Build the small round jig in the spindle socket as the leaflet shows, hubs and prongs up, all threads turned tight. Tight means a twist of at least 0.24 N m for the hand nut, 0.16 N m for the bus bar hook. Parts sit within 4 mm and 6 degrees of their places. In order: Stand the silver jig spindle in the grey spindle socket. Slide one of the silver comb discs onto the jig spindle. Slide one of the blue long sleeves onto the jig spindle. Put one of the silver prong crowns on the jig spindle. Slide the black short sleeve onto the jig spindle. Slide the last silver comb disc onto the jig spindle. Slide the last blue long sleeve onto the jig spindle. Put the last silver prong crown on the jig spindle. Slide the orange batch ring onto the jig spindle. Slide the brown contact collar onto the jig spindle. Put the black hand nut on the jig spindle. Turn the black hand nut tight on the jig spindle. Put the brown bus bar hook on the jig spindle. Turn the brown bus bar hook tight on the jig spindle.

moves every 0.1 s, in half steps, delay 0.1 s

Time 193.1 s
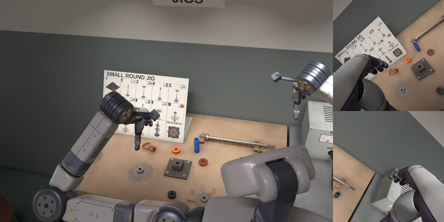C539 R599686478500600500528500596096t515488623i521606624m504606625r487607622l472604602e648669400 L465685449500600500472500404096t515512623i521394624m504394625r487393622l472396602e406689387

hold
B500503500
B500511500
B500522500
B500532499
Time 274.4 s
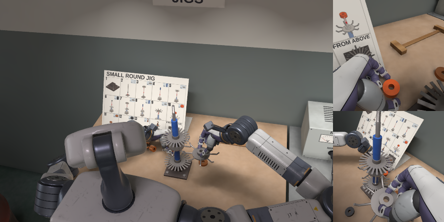C539 R513707458454589492484500599013t516528624i515565625m507545563r490542557l478542551e594691381 L488765509551579466445500417025t515481624i515425626m506457574r490460566l479461559e381732458

R493376547500512500500
R493378547500512500500
R494386551502510499500
R494400556502510499500
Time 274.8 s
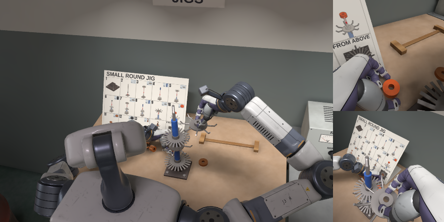C539 R512682469454589496492500600013t516527624i515565625m507545563r490542556l478542551e589681396 L488765509551579466445500417025t515481624i515425626m506457574r490460566l479461559e381732458

R494432551500508500500
R495464541
R499488523
hold
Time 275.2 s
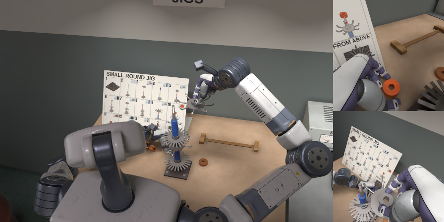C539 R511672477454589497495501600013t516527624i515565625m507545563r490542556l478542551e584675404 L488766509551579466445500417025t515481624i515425626m506457574r490460566l479461559e381732458

hold
hold
R484500504e496492505 Lt500495500i500506500
R466500509
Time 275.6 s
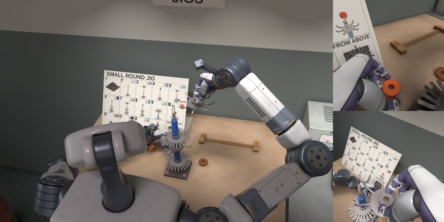C539 R510672478454589498496500600013t516527624i515565625m507545563r490542556l478542551e583675405 L488766509551579466445500417024t515481624i515426626m506457574r490460566l479461559e381732458

R441500516502500499500 Lt500495500i500506500
R425502520 Lt499499500
R424504519502500499500 Lt500496499i501506499
R435506515 Lt500491498i501510498m500500497r500500497l500500498
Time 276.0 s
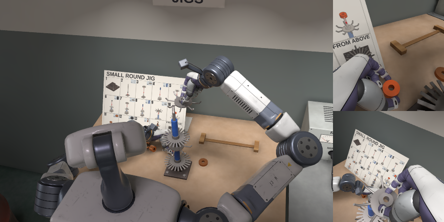C539 R496673481454589498495500600013t516527624i515565625m507545563r490542556l478542551e577672413 L488765509552579466445500417020t515478625i515430626m506457574r490460566l479461559e381732458

R460514510 Lt501487497i502513496
R484524504 Lm500500497r500500497l501500497
R500528500 Lt501486497i502514497m500500497r500500497
R502530499 Lm500500497r500500497l501499498
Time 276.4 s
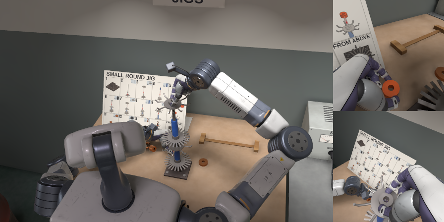C539 R491677483455589499495499600013t516527624i515565625m507545563r490542556l478542551e574674416 L488766509551579466445500417018t515477624i516431625m506457570r490460563l479461556e381732458

R500544500e511520492 Lt501486497m500500497r500500497l500500498
R500560500e511526492 L500500500
R500560500e510526493 Lm500500497r500500497l500500498
R500552500
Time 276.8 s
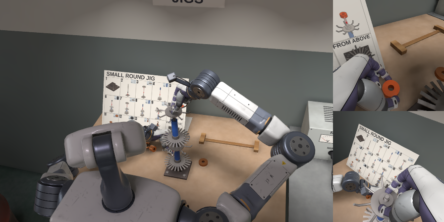C539 R491688483454589499496499600013t516527624i515565625m507545563r490542556l478542551e577679414 L488766509552579466445500417017t515477624i516431626m506457567r490460560l479461554e381732458

R500538500
R500526500 Lm500499498r500499498l500499498
R500512500
hold
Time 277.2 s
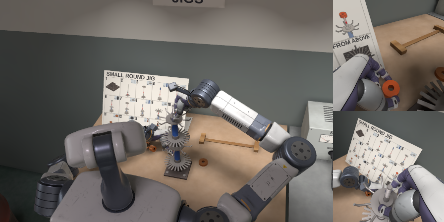C539 R491694483454589499495499600013t516527624i515565625m507545563r490542556l478542551e578682413 L488766509551579466445500417018t515477624i516431626m506456564r490459557l478459552e381732458

Lm500499499r499499499l500499499
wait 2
R500500500500498500500t501507498i501493498 L500490500t502486497r500498499
Rt499500500i500499500 L500476500
Rt500498500i500502500 L498450501
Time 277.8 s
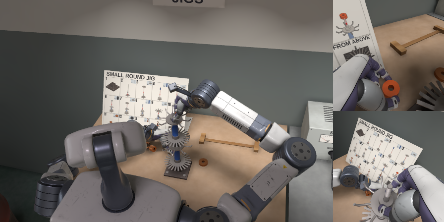C539 R491694483454589498495499600014t516527624i515566625m507545563r490542556l478542551e578682413 L488763509552579466445500417018t516477624i516431626m506455563r490457556l478458551e381731459

R500496500t500496500i500504500 L489428501
R500482500t500490500i500511500m500499503r500499502l500499501 L461412503e464456513
R507466501t500490500i500511500m500499506r500497503l501497503 L432408500
R542456502t500493500i500507500r500499506l500498505 L414408501t501485497i501514496
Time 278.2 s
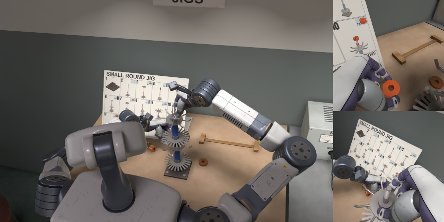C539 R491691483454589498495499600027t516518624i515575626m507544565r490541558l478540552e577681414 L480746509552579466445500416018t516477624i516431626m506455563r490457556l478458551e373724461

R579458507501500497500m500500506l500499503 L410414501498500501500
R598482517501496497500m500500506r500499503l500500502 L411414503
R591514526500490496500r500500502l501500502 L414412501
R562566523500488496500r500500502 L426406497
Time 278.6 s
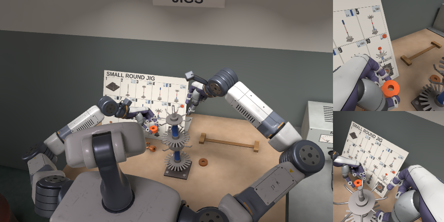C539 R509687486456590497491499600030t515515624i515578625m507544573r490540563l478539556e582682408 L461728510551579466445500416018t516477624i515432625m506455563r490457556l478458551e360715457

R533608514500490496500r500500502e518548474 L442394490
R517632507500490496500r500500502l500500502 L479388477
R516630505502490495500r500500502 L514388467
R517632507500492496500m500499501l500500502 L548398463
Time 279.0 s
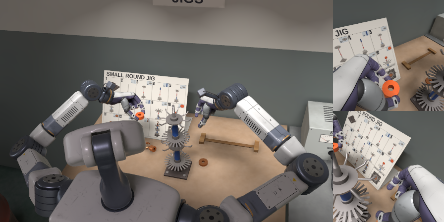C539 R515712488460591494483499599030t515515624i515578625m507544574r490540565l478539558e585693403 L455705505551579466445500416018t516477624i515432625m506455563r490457556l478458551e357705458

R517632507500492496500 L569406460
R517632507502490495500e500550487 L580412459
R517630507502490495500e498546488 L582414458e567452544
R517626507500492496500e493546492 L580420459e567448536
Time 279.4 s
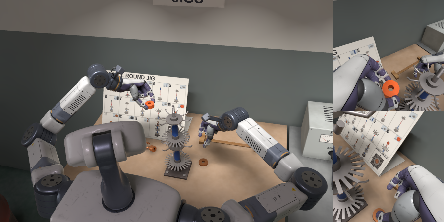C539 R518740490464593491477500597030t515515624i515578625m507543575r490540566l478539559e585704400 L471686497551579466445499416018t516477624i515432625m506455563r490457556l478458551e370696468

R515614506500492496500e489544497 L571428464
R509588504e492532498 L554446473
R506554503502496499500 L533466485
R503526501 L514484492
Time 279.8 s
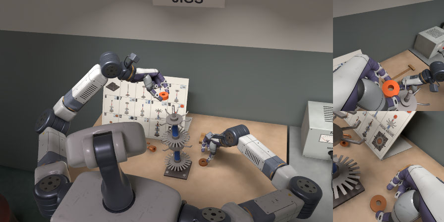C539 R521759490466593490472500596030t516515624i515578625m507543575r490540566l478539559e583711399 L483674491551579466445499416018t516477624i515432625m506455563r490457556l478458551e381688473

hold
hold
hold
hold
Ri500502500
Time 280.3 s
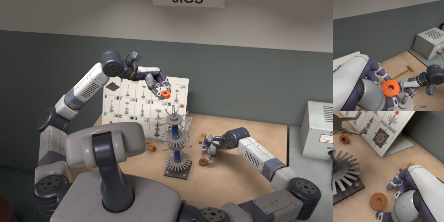C539 R521760490466593490472500596030t515515624i515578625m507543575r490540566l478539559e583712399 L483673490551579466445499416018t516477624i515432625m506455563r490457556l478458551e381688473

Rt499494501i499508501
Rt499484501i499518500
Rt500477499i501521499
Rt500479498i501519498
Ri501511498
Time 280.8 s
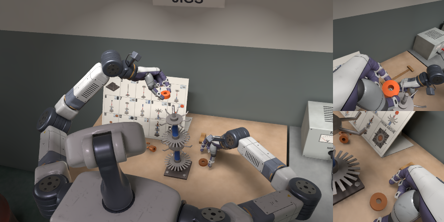C539 R521760490466593490472500596063t515493624i515601625m507543575r490540566l478539559e583712399 L483673490551579466445499416018t516477624i515432625m506455563r490457556l478458551e381688473

hold
hold
hold
R497506499t501515501i500489502 L508500489t500485496
R492510498t501516501 L517502477
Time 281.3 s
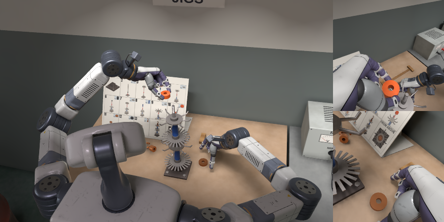C539 R521760490466593490472500596071t515488623i515605624m507543575r490540566l478539559e583712399 L483673490551579466445499416018t516477624i515432625m506455563r490457556l478458551e381688473

R489514497t500514498i500487500 L529506466502500499500
R489514497500502500500t500509493i500489493 L534510461
R490516499t500511485i500489488 L524516473t500490498i502510498
R492516498t501510485i501489483 L509522488t500494499i501506499
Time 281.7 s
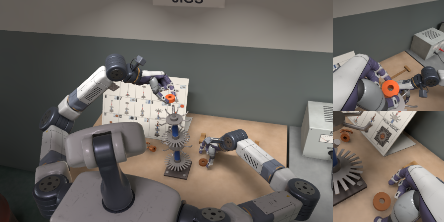C539 R519763490466593490473500596042t516508620i515586622m507543575r490540566l478539559e582714399 L489675483551579467445500416018t515476624i515431625m506455563r490457556l478458551e384688474

R493518499t500504498i500497498m500500499r500500499 L500526500m500500501r500501501l501500501
R493518499t500500498i500498495m499500500r500501500 L498526501r500501502
R495518498t499500499i499499499r500501500 L500534500l501500502
R496518497t499505496i500495496m500500498r500500498l500500498 L500544500
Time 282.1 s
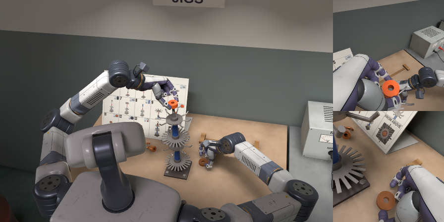C539 R517766490466593490473500596031t516515612i516579612m506543574r490540566l478539560e581715399 L490680483552579467445500416019t515477624i515431626m506455564r490458557l479458551e383692473

R497516499t500501496i500499497m500501500r500499500l501500500 L500548500t500492499i501508499
R500516500t500500501i500499499 L500542500i501508498
R500510500t501498498i500502498m500500501r500500501l500500501 L500532500r500500499l500500499
Rt500499499i500501499 L500522500t501491498
